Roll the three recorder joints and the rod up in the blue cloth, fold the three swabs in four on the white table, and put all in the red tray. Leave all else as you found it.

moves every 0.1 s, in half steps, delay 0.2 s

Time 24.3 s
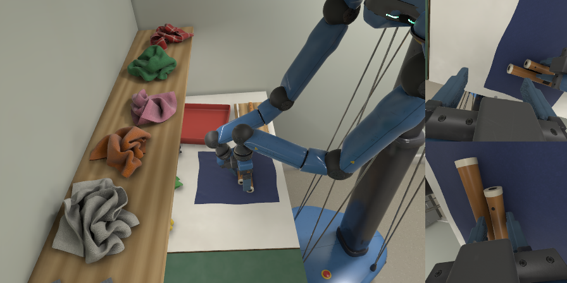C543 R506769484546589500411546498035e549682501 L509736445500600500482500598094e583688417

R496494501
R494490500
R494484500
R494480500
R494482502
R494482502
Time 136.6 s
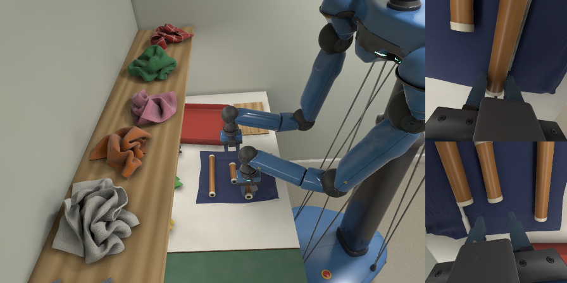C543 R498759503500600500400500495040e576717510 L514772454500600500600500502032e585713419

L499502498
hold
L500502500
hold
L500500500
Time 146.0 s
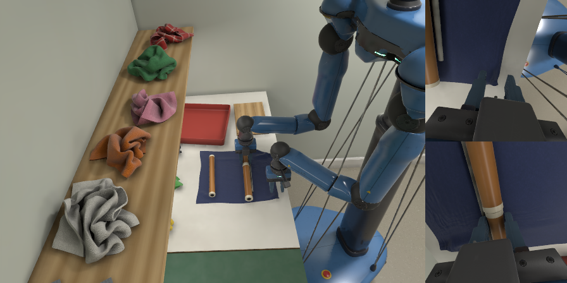C543 R513772502500600500400500498030e592719511 L544770457500600500600500502034e608718409

hold
hold
R502498499
R500492500
R500484500
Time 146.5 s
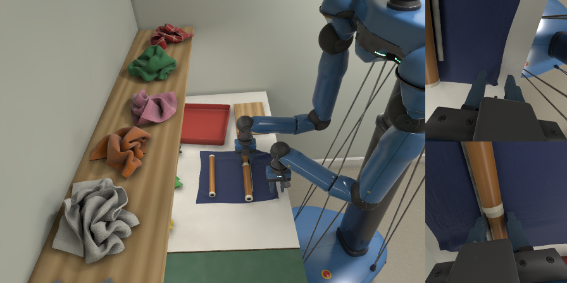C543 R513772502500600500400500498038e592719511 L544770457500600500600500502034e608718409

R500474500
R500468500
R498470501
R496474499
R486480494
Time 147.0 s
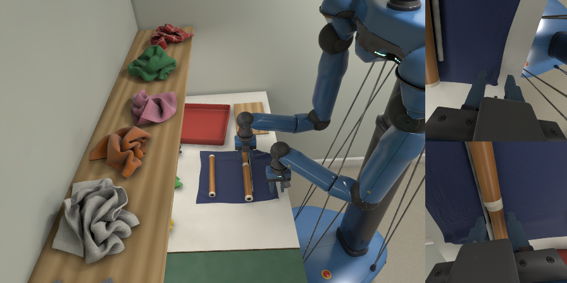C543 R513765502500600500400500498038e592719511 L544770457500600500600500502034e608718409

R476486488
R461492480
R448492474
R439492470
R436492467
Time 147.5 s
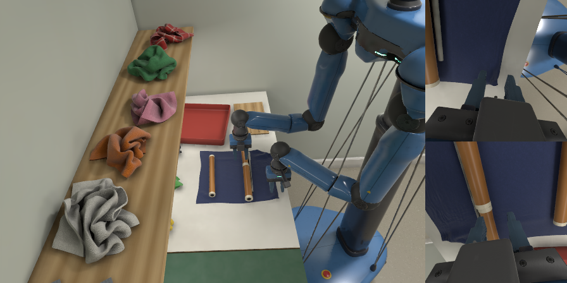C543 R506762499500600500400500498038e585718510 L544770457500600500600500502034e608718409

R439494470
R444498473
R449500475
R454502478
R455506480
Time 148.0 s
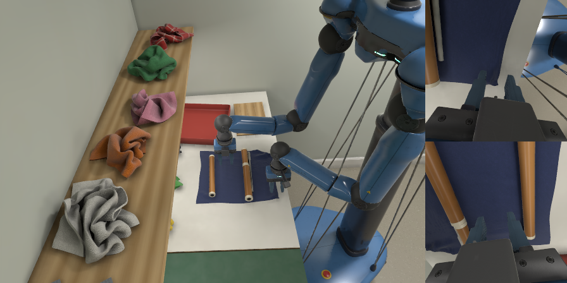C543 R489761491500600500400500498038e568715506 L544770457500600500600500502034e608718409

R455508480500498500500
R459510481
R464512484
R474514489
R483516492500498500500
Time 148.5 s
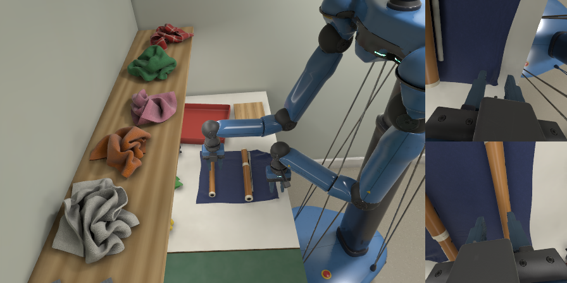C543 R477763485501600500400501497038e556710503 L544770457500600500600500502034e608718409

R493518496
R500520500
R500524500
R500524500
R500520500
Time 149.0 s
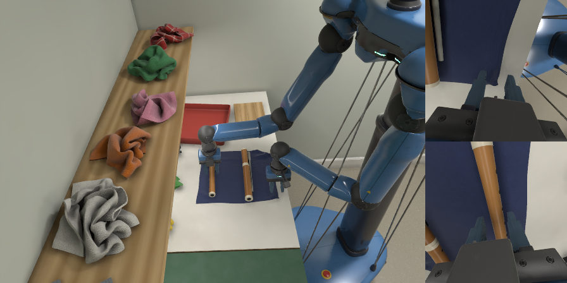C543 R474768484501600500400501496038e551708502 L544770457500600500600500502034e608718409

R500514500
R500506500
hold
R500500500499500502495
hold
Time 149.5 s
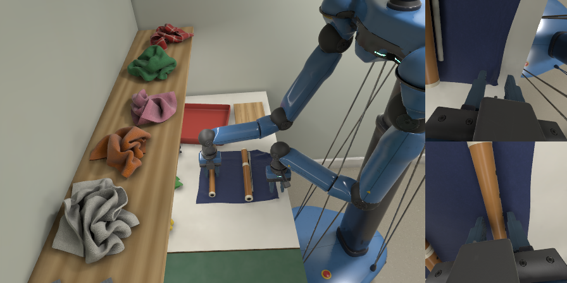C543 R474773484500600500400500496038e551708502 L544770457500600500600500502034e608718409

R500500500500500500495
R500498500500500500495
R500498500500500500495
hold
R500500500500500500495
R502500499500500500495
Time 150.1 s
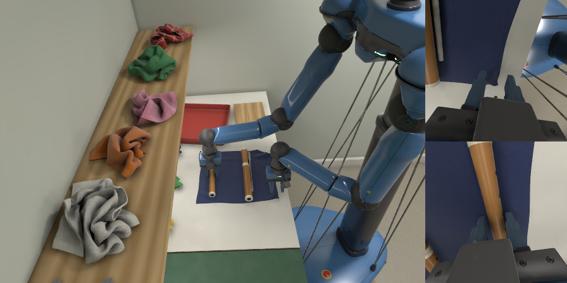C543 R474773484500600500400500496033e552708502 L544770457500600500600500502034e608718409

R502500499500500500495
hold
R500500500500500500495
R500500500500500500504
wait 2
R502496501
R507492502
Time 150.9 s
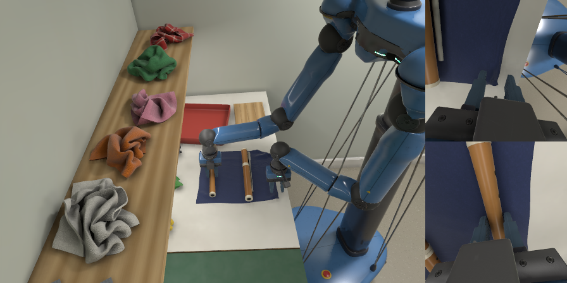C543 R474773484500600500400500496027e552708502 L544770457500600500600500502034e608718409

R511490503
R516490504
R520494505
R525498507
R536500508
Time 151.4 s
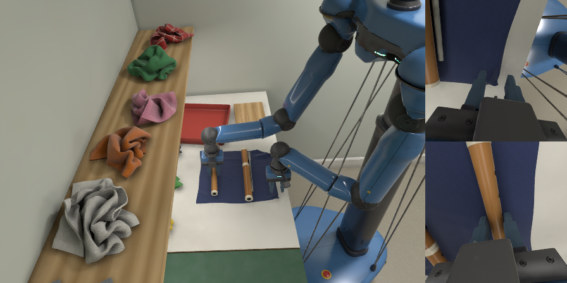C543 R476771485499600500400499496027e554709502 L544770457500600500600500502034e608718409

R543498510500502500500
R550498512
R552500514
R550500512
R547500509499502498500
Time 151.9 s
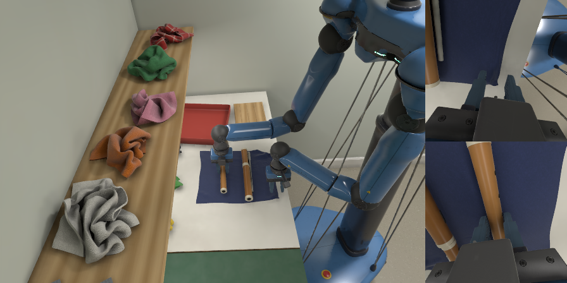C543 R488771487499600500400499497027e565714505 L544770457500600500600500502034e608718409

R538500508
R531500506
R522502504
R517502501
R513504502
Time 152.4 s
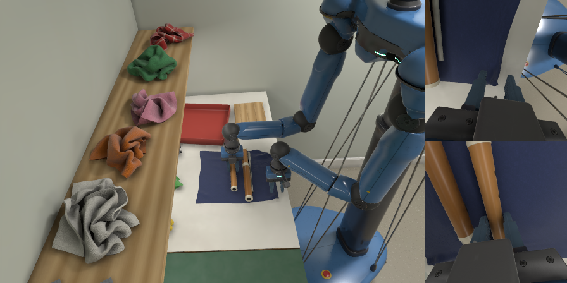C543 R498771490500600499400500498027e576717507 L544770457500600500600500502034e608718409

R511506501
R509506502
R506504500
hold
R500500500500500500510
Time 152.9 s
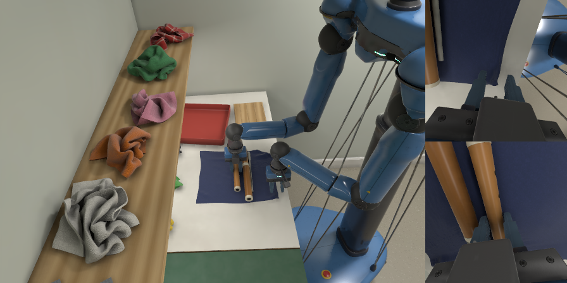C543 R502772490500600500400500498027e580718508 L544770457500600500600500502034e608718409

R500500500500500500505
hold
hold
hold
hold
hold
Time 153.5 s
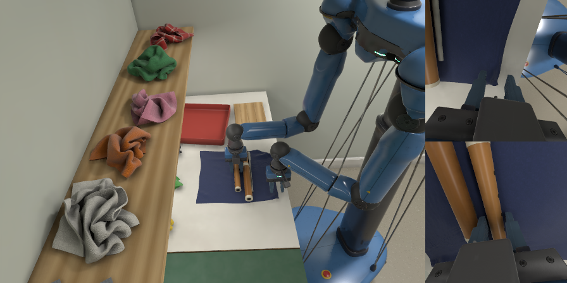C543 R502773490500600500400500498032e580718508 L544770457500600500600500502034e608718409

hold
R500492500
R501484502
R501476502
R501472502
R499474504
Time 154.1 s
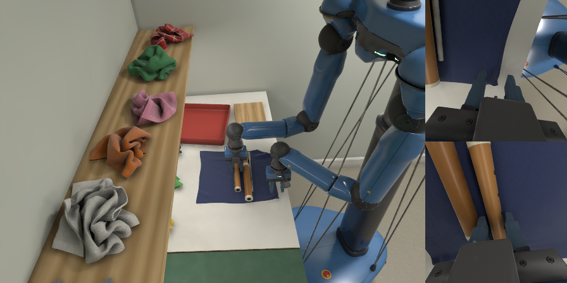C543 R502771490500600500400500498032e580718508 L544770457500600500600500502034e608718409

R500478506500500500521
R506486507
R513492509502500499540
R520496511502500499540
R524496512500500500540
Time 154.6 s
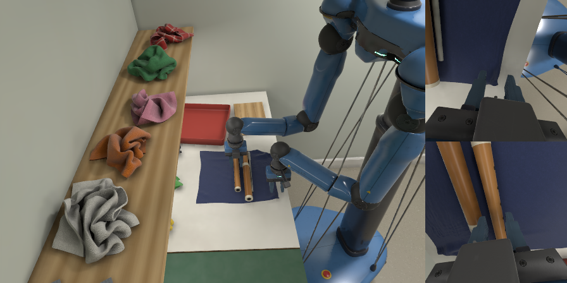C543 R502765491500600499400500498032e580718508 L544770457500600500600500502034e608718409

R524498512500500500540
R517498509500500500532
R511500507
R504502505
R501504504
